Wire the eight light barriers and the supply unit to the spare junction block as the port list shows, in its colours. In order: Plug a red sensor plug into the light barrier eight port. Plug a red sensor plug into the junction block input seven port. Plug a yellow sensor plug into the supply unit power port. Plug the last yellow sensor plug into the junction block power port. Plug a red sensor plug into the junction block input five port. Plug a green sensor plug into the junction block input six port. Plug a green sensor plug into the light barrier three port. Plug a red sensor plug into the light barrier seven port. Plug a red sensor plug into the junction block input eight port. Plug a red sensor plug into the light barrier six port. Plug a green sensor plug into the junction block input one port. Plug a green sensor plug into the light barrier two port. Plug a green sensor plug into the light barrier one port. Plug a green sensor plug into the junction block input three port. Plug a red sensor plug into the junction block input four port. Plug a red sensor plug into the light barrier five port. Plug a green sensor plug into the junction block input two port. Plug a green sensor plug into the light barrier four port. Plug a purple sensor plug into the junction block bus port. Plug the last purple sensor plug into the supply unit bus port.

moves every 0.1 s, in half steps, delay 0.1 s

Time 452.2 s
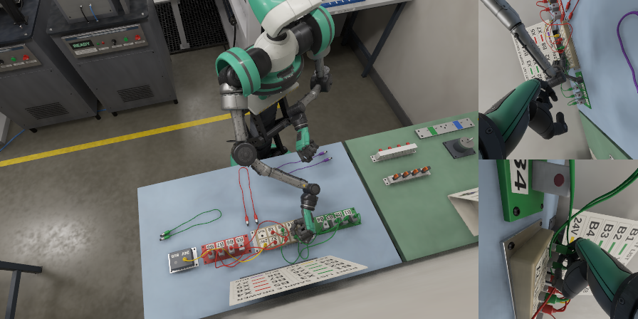C563 R549781302429547448555491417001t515535605i518557608m506545562r490543555l478542550e497724373 L575750384574550455552500586015t517474606i517432608m506457574r490460566l479461559e597749491

R493524501t506521488
R496514501t506521488l501500500
R497504500
R500498500
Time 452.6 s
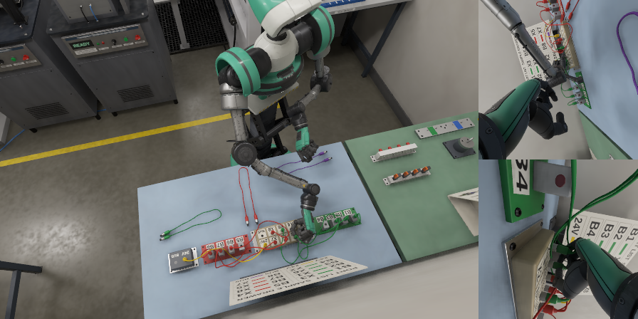C563 R549781302429548448555492417001t515535605i518558608m506545563r490543555l478542551e496724373 L575750383574550455552500586015t517474606i517432608m506457574r490460566l479461559e597749491

R501494499
hold
hold
R501496501t504520488i505481487
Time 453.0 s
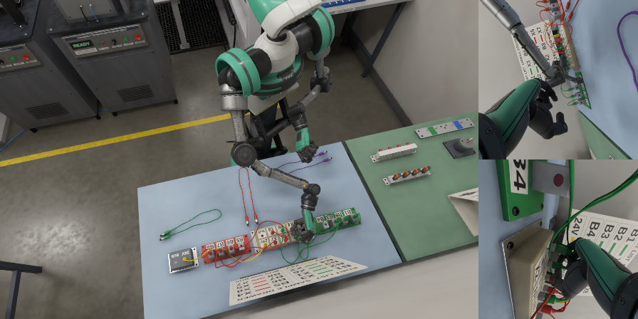C563 R549781302429547448555493417002t516535606i518557608m506545563r490543555l478542551e496724373 L575750383574550455552500586015t517474606i517432608m506457574r490460566l479461559e597749491

Rt504522487i505479486
hold
hold
R500498500504500502500r500500501
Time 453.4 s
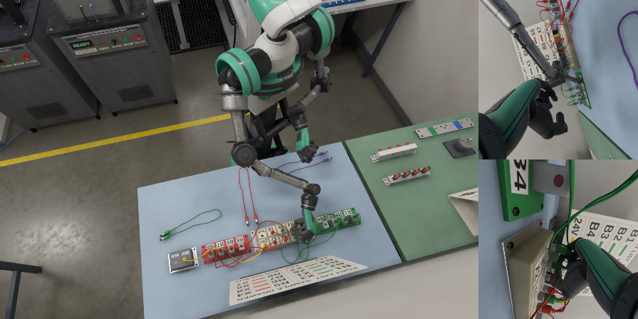C563 R549781302429547448556493417002t516534606i518557608m506545563r490543555l478542551e496724373 L575750383574550455552500586015t517474606i517432608m506457574r490460566l479461559e597749491

R500498500507500505500t503515492i503486490m500499503r500499502l500499501
R500500500508500506500t502503498i501499497m500498507r500499504l501498505
R501500501508500506500t501494501i499509499m500500508r500498508l501498508
Rt500492500i498510500m500499508r500499505
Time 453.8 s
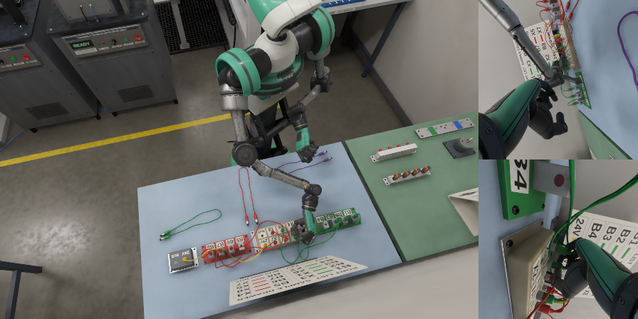C563 R549781302427547450556499417004t517533606i519560607m506544569r490542560l479540555e497723372 L575750383574550455552500586015t517474606i517432608m506457574r490460566l479461559e597749491

R500498500t500491501i498510500l500499504
R499490499t500496500i499507500m500500503r500500502
R500478500i499504500m500500502
R507458505503500497500t500501500r500500502
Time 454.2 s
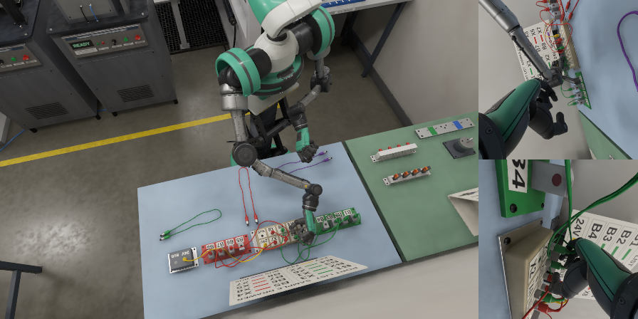C563 R549779302427547451556500417016t517525607i517570607m506543574r490541564l478539559e496722372 L575750383574550455552500586015t517474606i517432608m506457574r490460566l479461559e597749491

R514440509506500492500m500500502r500500502e481476482
R531424520509500486500i500499500m500501501
R551420533512500481500m500501500r500499501
R570430545514500480500i500499500m500500499
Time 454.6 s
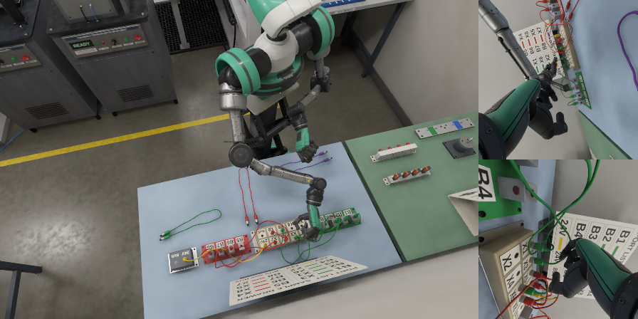C563 R555765306432556454556500417015t517526607i517570608m506544575r490541566l478539559e494718369 L574750383574550455552500586015t517474606i517432608m506457574r490460566l479461559e597749491

R575448551514500480500i500498500
R563466543512500484500
R542480526508500488500
R520494514
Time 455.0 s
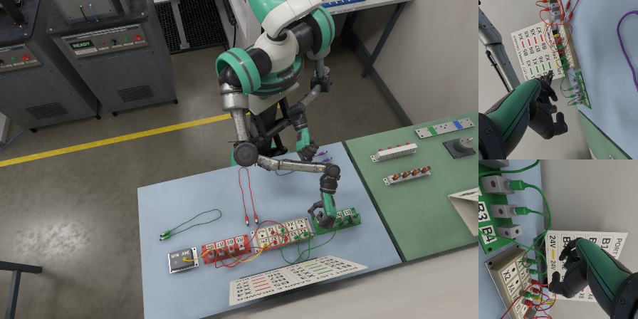C563 R568758315439568459556500417014t517526607i517568608m506543575r490540566l478539559e500717369 L575750383574550455552500586015t517474606i517432608m506457574r490460566l479461559e597749491

hold
hold
hold
B500500499
B498502492
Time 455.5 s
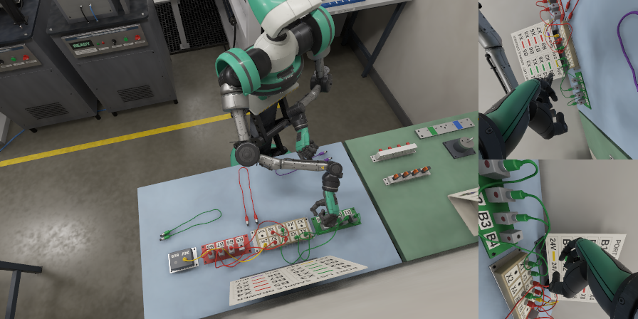C563 R569758316440568459556500417014t517526607i517568608m506543574r490540566l478539559e500718369 L575750383574550455552500586015t517474606i517432608m506457574r490460566l479461559e597749491

B496507478
B493512461
B491516447
B488519437
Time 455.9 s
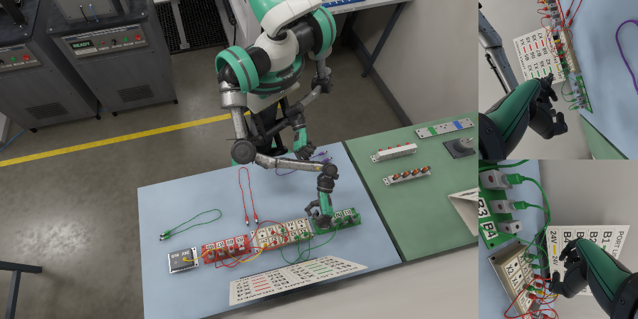C563 R558758316437568464549500413014t517526607i517568608m506543574r490540566l478539559e492718377 L569751383570550450558499581015t517474606i517432608m506457574r490460566l479461559e600749489

B488521430
R500498500 B487522427
B488522429
B489520435
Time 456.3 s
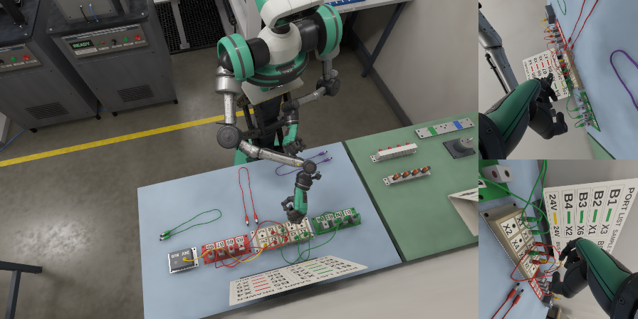C563 R531758323431568477531500405014t517526607i517568608m506543574r490540566l478539559e479718396 L555750386559550437573500568015t517474606i517432608m506457574r490460566l479461559e607749483

B491516445
B492512459
B495507475
hold
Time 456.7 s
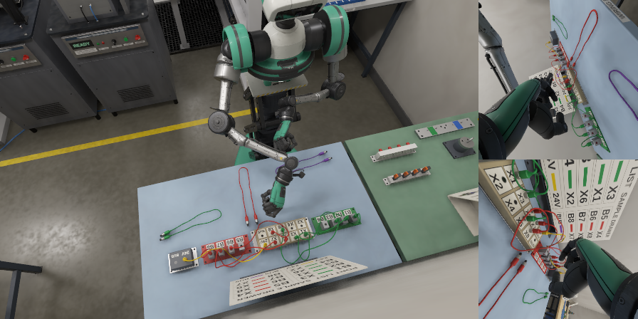C563 R514758331428568487517500402014t517526607i517568608m506543574r490540566l478539559e472718408 L546750390549550429582500557015t517474606i517432608m506457574r490460566l479461559e611749479

hold
hold
hold
hold
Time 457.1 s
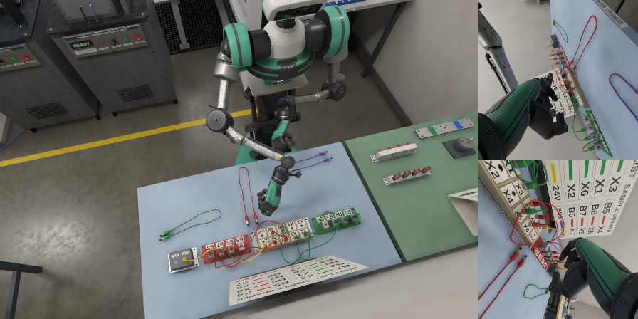C563 R512758331428568488516500401014t517526607i517568608m506543574r490540566l478539559e472718409 L545750390549550428583500556015t517474606i517432608m506457574r490460566l479461559e611749479

hold
hold
hold
R496500501502506496500
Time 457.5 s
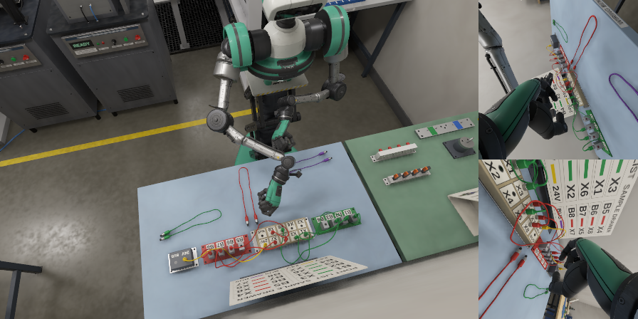C563 R512758331428568488517500401014t517526607i517568608m506543574r490540566l478539559e472718409 L545750390549550428583500556015t517474606i517432608m506457574r490460566l479461559e611749479

R491500502502512490500t500496500i500503500
R483502505501522480500t499491500i499509500
R476504506500532473500t498486505i498513505
R468506507499542466500t498487509i498514510
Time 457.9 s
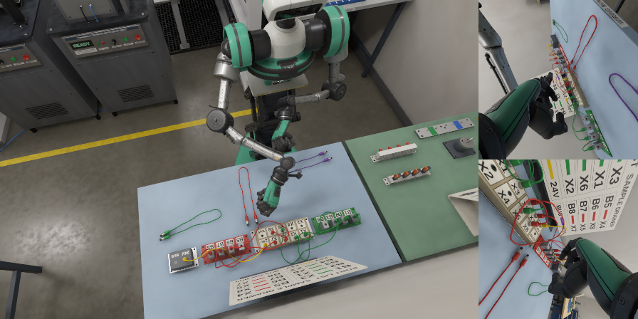C563 R510758332434575496505500400023t517520607i517574608m506543575r490540566l478539559e472718409 L545750390549550428583500556015t517474606i517432608m506457574r490460566l479461559e611749479

R465508509497546460500
R464510511494548460500t499496505
R467512511489548461500
R467514511485548462500t500499501
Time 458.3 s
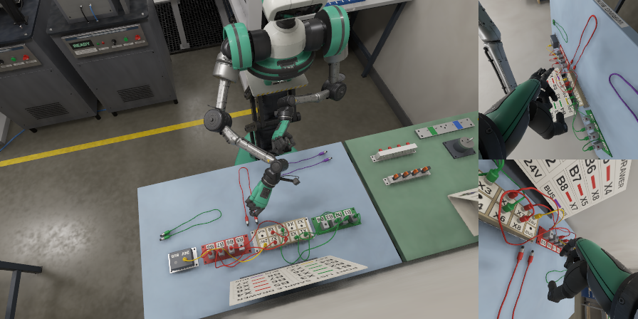C563 R504761334459590511472499404040t515509616i515586618m506543575r490540566l478539559e468721412 L545750390549550428583500556015t517474606i517432608m506457574r490460566l479461559e611749479

R467516511484548464500
R468518510479548465500
R471520510476548468500e473522530
R473524508473548470500e476522533
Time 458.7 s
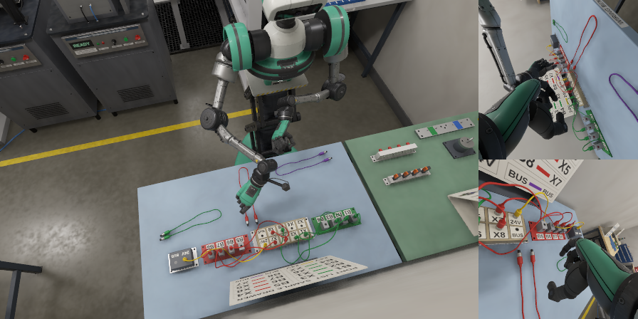C563 R499765336488599508441499419041t515509617i515586618m506543575r490540566l478539559e463726418 L545750390549550428583500556015t517474606i517432608m506457574r490460566l479461559e611749479

R474526507472550472500e483526534
R476528506469550474500
R480530505466548477500
R486532502466548480500
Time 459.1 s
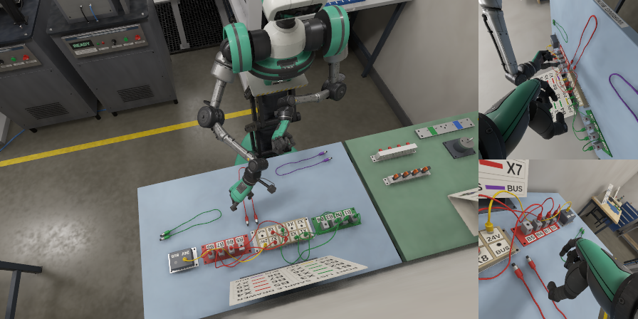C563 R494771337507599487416499445041t515509617i515586618m506543575r490540566l478539559e460732426 L545750390549550428583500556015t517474606i517432608m506457574r490460566l479461559e611749479

R489532499464548484500
R493532498465544488500
R496528498468538491500
R497522500478528493500
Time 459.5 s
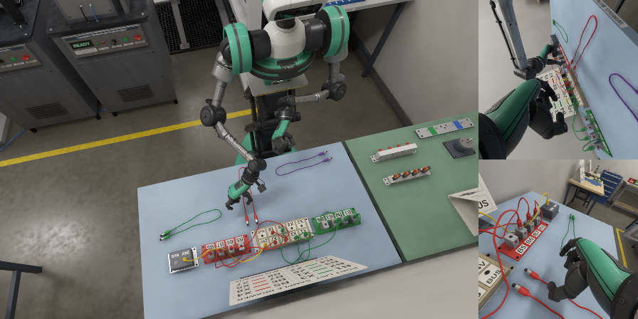C563 R492777336510591460403499475041t515509617i515586618m506543575r490540566l478539559e463738431 L545750390549550428583500556015t517474606i517432608m506457574r490460566l479461559e611749479

R499514499486518496500
R499506499493508498500
hold
hold
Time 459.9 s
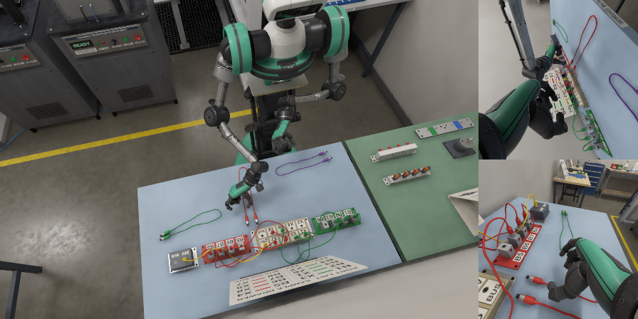C563 R492779335507587451401500486041t515509617i515586618m506543575r490540566l478539559e465739432 L545750390549550428583500556015t517474606i517432608m506457574r490460566l479461559e611749479

R502508490t500498503i500502504
R503518479500502500500t502497506i500503506
R503530465t501497505i500503505
R504536456t500499503e530488471
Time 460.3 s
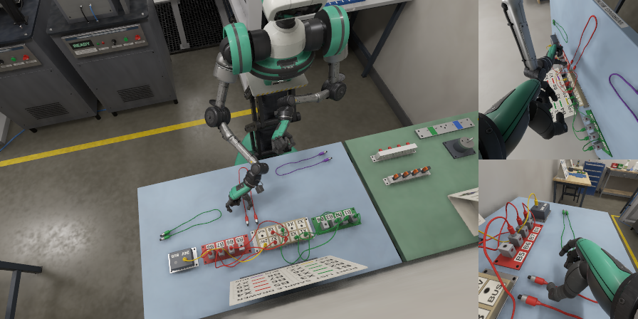C563 R492782332507587451401500487045t516506621i515589623m506543575r490540566l478539559e469739430 L545750390549550428583500556015t517474606i517432608m506457574r490460566l479461559e611749479

R502538466t499499501e525488475
R502536482t499499501e519494485
R507530496
R516520499
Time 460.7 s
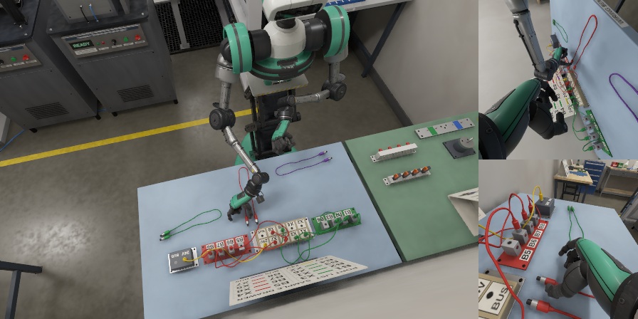C563 R493790326507587451401500487047t515505623i515589624m506543575r490540566l478539559e473737426 L545750390549550428583500556015t517474606i517432608m506457574r490460566l479461559e611748479

R527510503
R537506505t498500500
R539504505t498499500
R537502505
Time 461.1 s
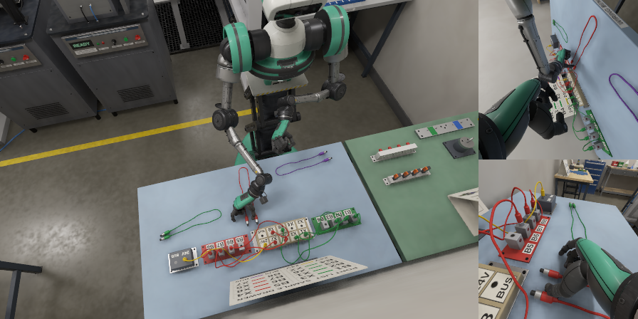C563 R498791326507586450401500487046t516506624i515590624m506543575r490540566l478539559e477737426 L545750390549550428583500556015t517474606i517432608m506457574r490460566l479461559e611748479

R524490506i500498500
R511478506t498499498i500496496
R495472510t500504493i500491488
R488474516t501511484i501489485
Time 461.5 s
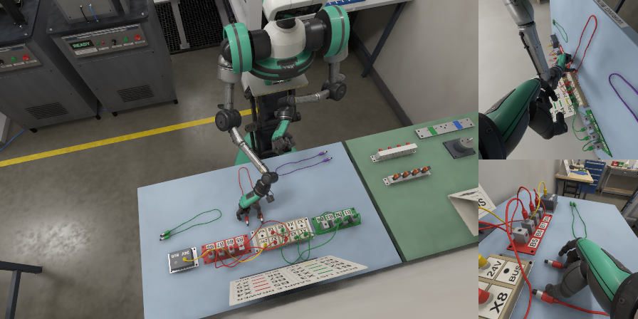C563 R502788327507587450401500487044t514505623i515586621m506543575r490540566l478539559e478738426 L545750390549550428583500556015t517474606i517432608m506457574r490460566l479461559e611749479

R487478522t502511485i502490488
R487480522t501511490i501491495
R487484522t500507497i500498499
R489484521t500509497i501492497m500500498r500500499l501500499
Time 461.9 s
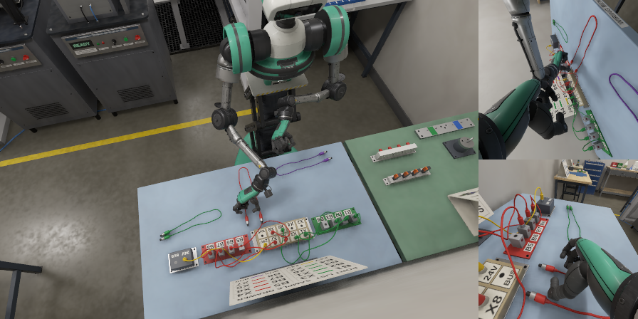C563 R500784332507587450401500487024t516519607i517573608m506543575r490540566l478539559e473739429 L545750390549550428583500556015t517474606i517432608m506457574r490460566l479461559e611749479

R492488518t500499500i500498500m500501500r499500500l500500501
R495492510t501501500i500498501m500500501r500500501l500500501
R497498505m500500501r500500501
R499498501i500499500
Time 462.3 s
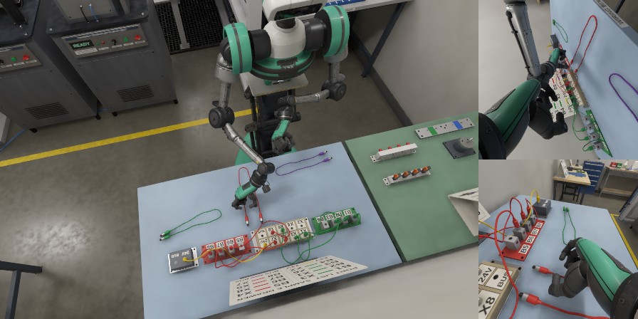C563 R498782335507587450401500487019t517522606i517570608m506544575r490540566l478539560e470740431 L545750390549550428583500556015t517474606i517432608m506457574r490460566l479461559e611749479

Rt501508497i502491496m500500497r500500498l501501498
Rt500501500i500500499m500500499r500500499l501500500
Ri500502501m500500501
Ri499505502r500500501l500500501
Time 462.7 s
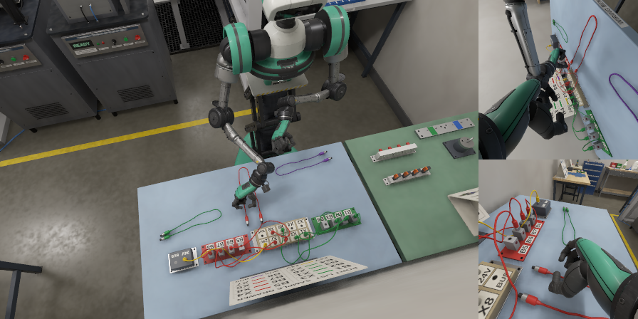C563 R498782335507587451401500487013t517527605i518566606m506543573r490540565l479539559e470740431 L545750390549550428583500556015t517474606i517432608m506457574r490460566l479461559e611749479

R501500499m500500501
R502506493
R502514485
R503526473500498500500e512492481
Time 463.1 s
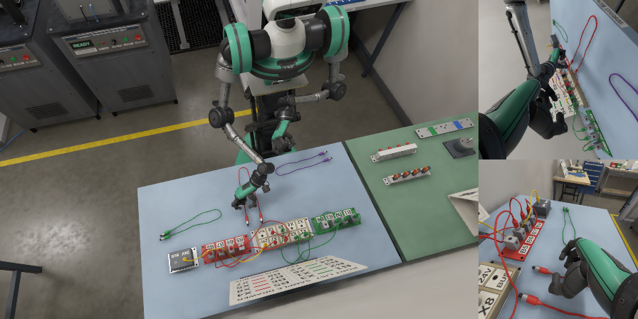C563 R498782334507587451401500487017t517525606i517570607m506543575r490540566l479539560e472740430 L545750390549550428583500556015t517474606i517432608m506457574r490460566l479461559e611749479

R505534463
R503538465500496500500
R504536472
R502534485
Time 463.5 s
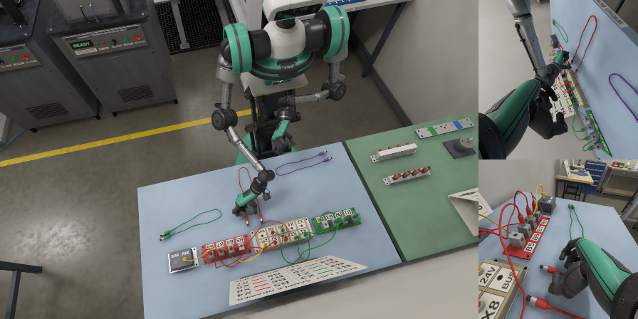C563 R499790327507587451401500485017t517525606i517570607m506543575r490540566l479539560e476738426 L545750390549550428583500556015t517474606i517432608m506457574r490460566l479461559e611749479

R503528495
R500522500
R500514500
hold
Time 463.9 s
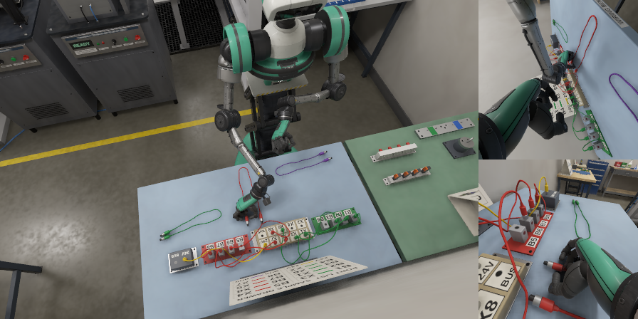C563 R499795325508587451401500485017t517525606i517570607m506543575r490540566l479539560e478737425 L545750390549550428583500556015t517474606i517432608m506457574r490460566l479461559e611749479

hold
Rt500502501i500498501
Rt500504501i500496501
Ri500495500
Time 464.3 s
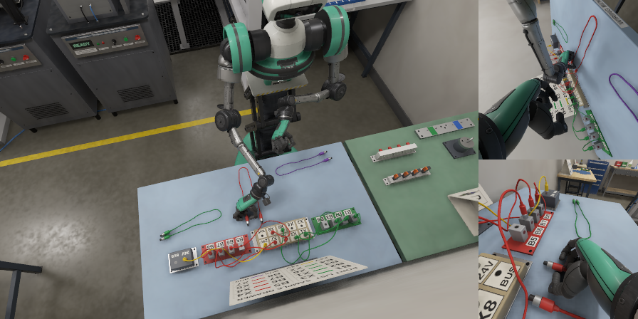C563 R499795325508587451401500484016t517525606i517569608m506543575r490540566l479539560e478738425 L545750390549550428583500556015t517474606i517432608m506457574r490460566l479461559e611749479

Rt500504500i500495500
Ri501495500
Ri501495500
Rt500502500i501495500
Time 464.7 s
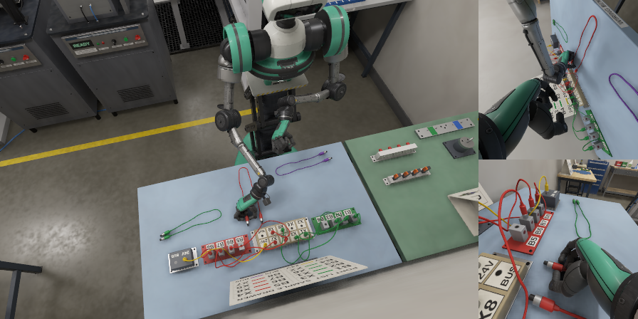C563 R499795325508587451401500484008t518530606i518563608m506543574r490540566l479539560e479738425 L545750390549550428583500556015t517474606i517432608m506457574r490460566l479461559e611749479

Rt499503500i500495500
Rt499503500i500495500
Rt499499500i500498500
Rt500504498i501496498m500500499r500500499l500500499
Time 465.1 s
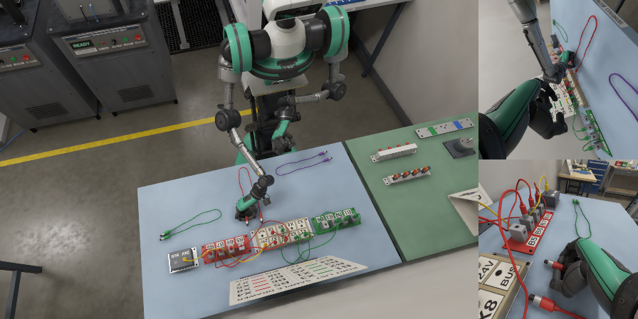C563 R499795325508587451401500484004t518531607i518558608m506543574r490540566l479539560e479737425 L545750390549550428583500556015t517474606i517432608m506457574r490460566l479461559e611749479

Rt501509495i502492495m500500497r500500497l500500497
Rt501513494i502489494l501500497
Rm500500497r500500497
Rt501512495i502488494m500500497r500500497l501501498
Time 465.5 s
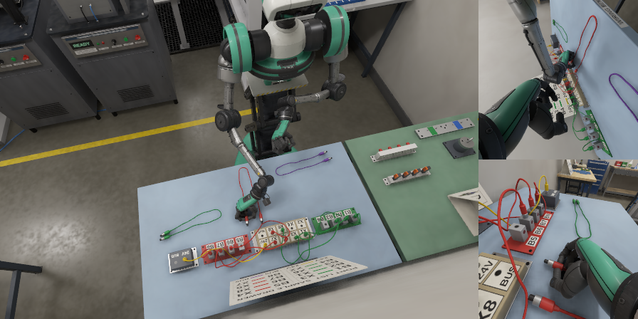C563 R499795325508587451401500484002t518533605i519557607m506543572r490540563l479539557e479738425 L545750390549550428583500556015t517474606i517432608m506457574r490460566l479461559e611749479

Rm500500497l501500498
Rm500500497r500500497l500500498
Ri500487493m500500497r500500497l500500498
hold
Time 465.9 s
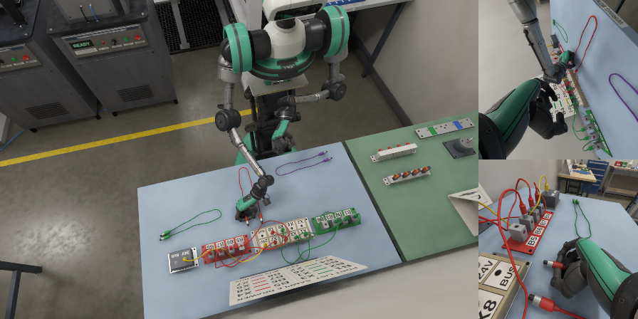C563 R499795326508587451401500485001t518534605i521558608m506544568r490540560l479540555e479738425 L545750390549550428583500556015t517474606i517432608m506457574r490460566l479461559e611749479

Ri499487492m500500497r500501497l500501498
hold
R500500500t501513494m500501497l500501498
R500494500
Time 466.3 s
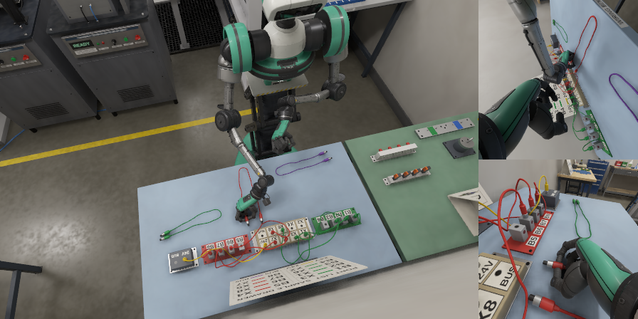C563 R499795325508587451401500484001t518534606i521558608m506544564r490541557l479541552e479738425 L545750390549550428583500556015t517474606i517432608m506457574r490460566l479461559e611749479

R500484500i500486493r499501499l500501499
R500472500t501509496i499490495m500501499
R500458500t501505498i499493497r500501499
R499450501r500502499
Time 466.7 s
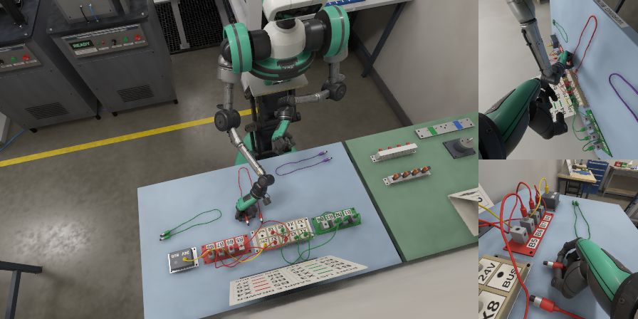C563 R499791325508587451401500485002t517534606i518558608m506545562r490541556l478542551e477737425 L545750390549550428583500556015t517474606i517432608m506457574r490460566l479461559e611749479

R500456500
R500468500
hold
R500494500
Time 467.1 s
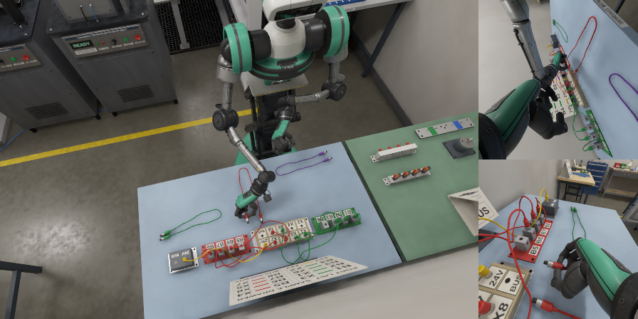C563 R499783326508587451401500485003t517534606i519558609m506545562r490543556l478542551e475737425 L545750390549550428583500556015t517474606i517432608m506457574r490460566l479461559e611749479

hold
hold
hold
R500492503501494501500
R500484506505484503500e474494501
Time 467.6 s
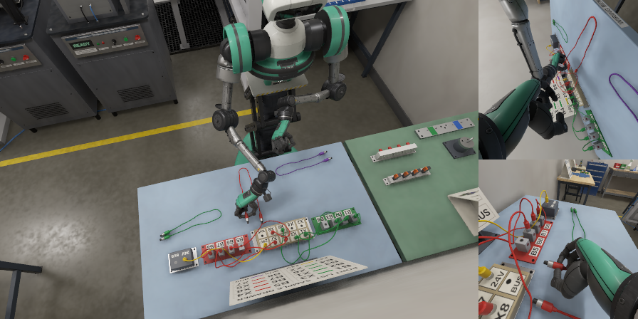C563 R499783326508587451401500484003t517534606i519558609m506545562r490543556l478542551e475737425 L545750390549550428583500556015t517474606i517432608m506457574r490460566l479461559e611749479

R497470511511472503500
R494458514518462505500
R493448519521450508500t500506497i501491495
R496440522523444511500
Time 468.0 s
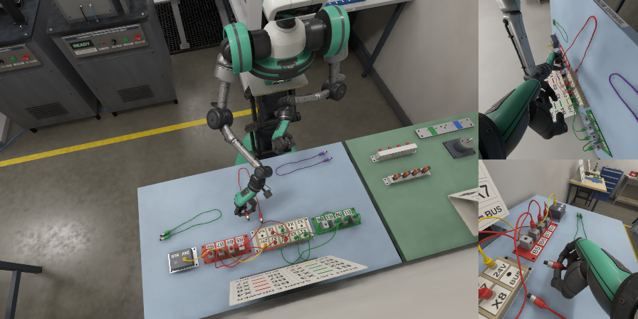C563 R499776328514591462407499463003t517534606i518558609m506545562r490543556l478542551e465735427 L545750390549550428583500556015t517474606i517432608m506457574r490460566l479461559e611748479

R496438525523440514500
R496436525523438517500t501508496i502490494e438464497
R496436528520438520500t501509496i502489494e441460494
R496436528519440521500t501510495i502488493e448458493
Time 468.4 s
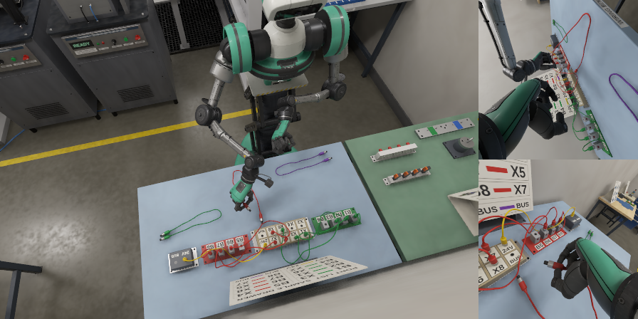C563 R498764335515597484431499428003t517534606i518558608m506545562r490543556l478542551e452728426 L545750390549550428583500556015t517474606i517432608m506457574r490460566l479461559e611749479

R497438527516440524500t501512494i503487492
R497438527513440523500t501513493i503486491
R498440528511440525500
R497438530507440526500
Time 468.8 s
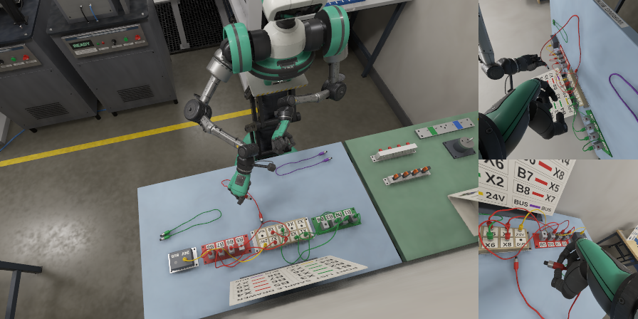C563 R497752341502600498468499405002t516534606i519557608m506545562r490543556l478542551e444720426 L545750390549550428583500556015t517474606i517432608m506457574r490460566l479461559e611749479

R497438530504440529500
R496438528501440528500
R497438530500440527500
R498438528496440525500
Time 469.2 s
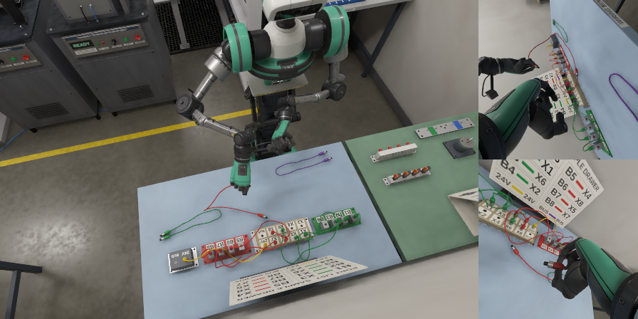C563 R495739347483598497511499401002t516534606i519557608m506545562r490543556l478542551e436712426 L545750390549550428583500556015t517474606i517432608m506457574r490460566l479461559e611749479

R498438528493440525500
R497438530490440525500
R497438530487440525500
R498438528485442522500
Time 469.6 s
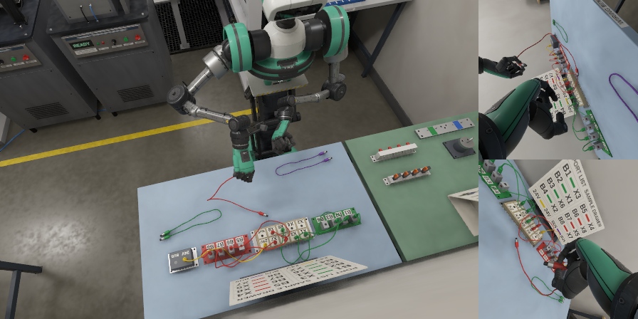C563 R494726352469593481552499414002t516534606i519557608m506545562r490543556l478542551e429702430 L545750390549550428583500556015t517474606i517432608m506457574r490460566l479461559e611749479

R498432528485446519500
R497424530485452516500
R496412528485464513500
R497402527485474511500
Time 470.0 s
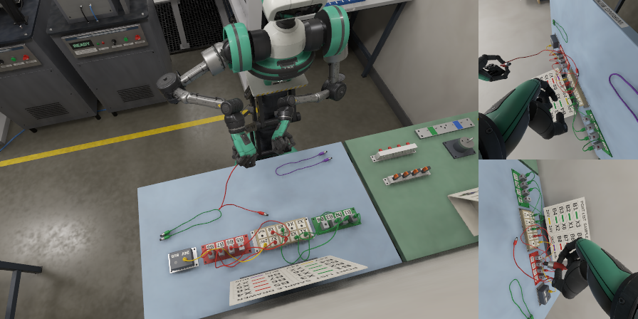C563 R493711357468585459579500439002t516534606i519557608m506545562r490543556l478542551e421691437 L545750390549550428583500556015t517474606i517432608m506457574r490460566l479461559e611749479

R497392524488482508500e493466504
R496386522490488507500e507486483
R496384520490490507500
R498384515490490507500
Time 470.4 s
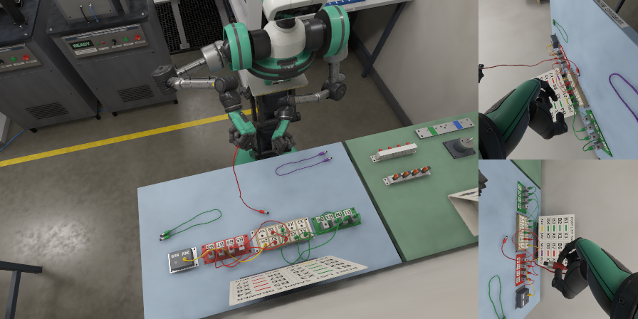C563 R493688362469579447586500450002t516534606i519557608m506545562r490543556l478542551e422687434 L545750390549550428583500556015t517474606i517432608m506457574r490460566l479461559e611749479

R499382511490490507500
R500384508490490507500
R500394506490492507500
R500410506490494504500t503511495i502488493
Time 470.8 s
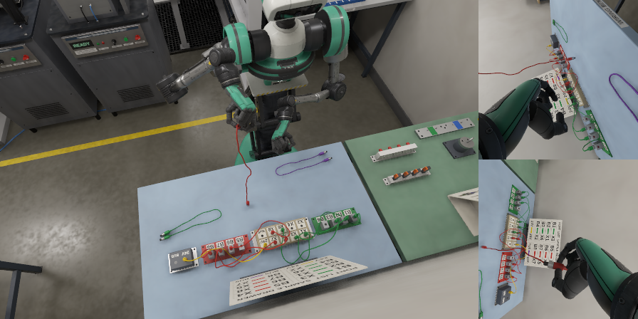C563 R493664364470573439590500457002t515534606i519557608m506545562r490543556l478542551e431685422 L545750390549550428583500556015t517474606i517432608m506457574r490460566l479461559e611749479

R500434503493496504500t503509496i502489494
R499458501496496501500t502505498i500493497
R500480500
R500494500499500501500
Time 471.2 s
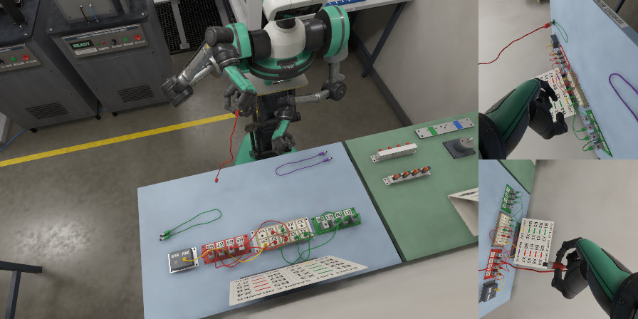C563 R493652364471570435591500460002t516534606i521558609m506545562r490543556l478542551e435681417 L545750390549550428583500556015t517474606i517432608m506457574r490460566l479461559e611749479

Ri500492496
hold
hold
hold
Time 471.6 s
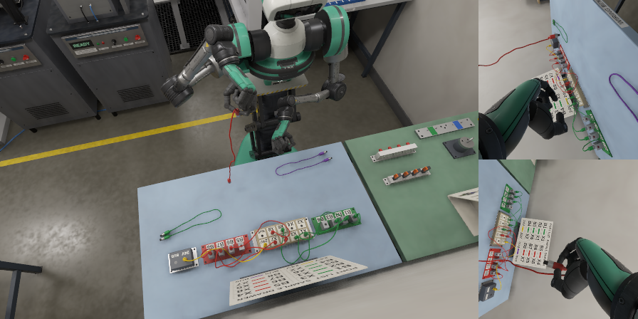C563 R493651364470569434591500459003t517533607i518558609m506545562r490543556l478542551e435681417 L545750390549550428583500556015t517474606i517432608m506457574r490460566l479461559e611749479

hold
hold
hold
hold
